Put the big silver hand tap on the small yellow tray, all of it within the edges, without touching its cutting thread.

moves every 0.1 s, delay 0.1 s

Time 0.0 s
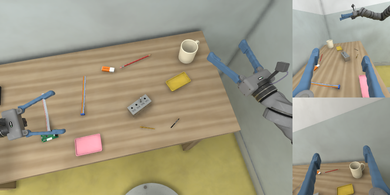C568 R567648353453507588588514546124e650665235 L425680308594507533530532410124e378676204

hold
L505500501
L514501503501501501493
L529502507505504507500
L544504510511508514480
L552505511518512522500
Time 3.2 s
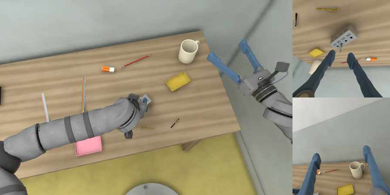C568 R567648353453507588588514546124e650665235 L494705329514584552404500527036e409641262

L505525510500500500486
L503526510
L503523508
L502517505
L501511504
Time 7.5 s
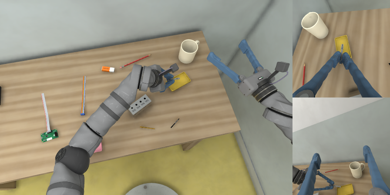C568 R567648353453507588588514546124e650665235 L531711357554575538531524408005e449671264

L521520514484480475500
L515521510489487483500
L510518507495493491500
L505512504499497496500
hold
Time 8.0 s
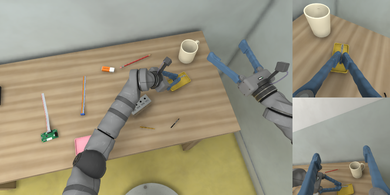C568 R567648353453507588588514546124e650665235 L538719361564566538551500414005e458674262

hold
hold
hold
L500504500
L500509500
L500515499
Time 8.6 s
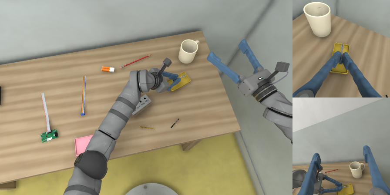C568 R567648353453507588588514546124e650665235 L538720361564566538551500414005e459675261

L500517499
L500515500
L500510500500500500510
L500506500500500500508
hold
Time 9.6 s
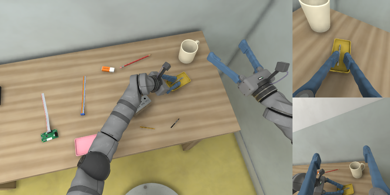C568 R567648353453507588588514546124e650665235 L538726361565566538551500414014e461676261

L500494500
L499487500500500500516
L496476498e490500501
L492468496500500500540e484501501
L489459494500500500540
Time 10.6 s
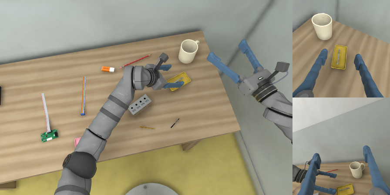C568 R567648353453507588588514546124e650665234 L533704358564566539552500414080e448674262

L499498500500501500500
hold
hold
L500500500
hold
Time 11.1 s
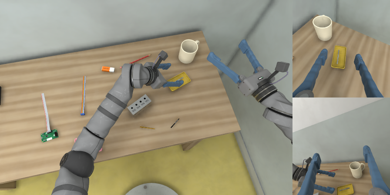C568 R567648353453507588588514546124e650665235 L532703358564566538551500414080e448674262

hold
hold
hold
hold
hold
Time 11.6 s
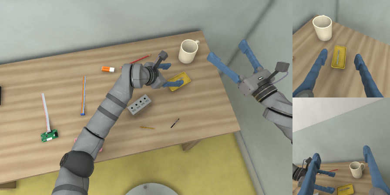C568 R567648353453507588588514546124e650665235 L532703358565566538551500414080e448674262

hold
hold
hold
hold
hold
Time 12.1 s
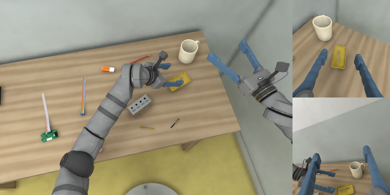C568 R567648353453507588588514546124e650665235 L532703358565566538551500414080e448674262

done
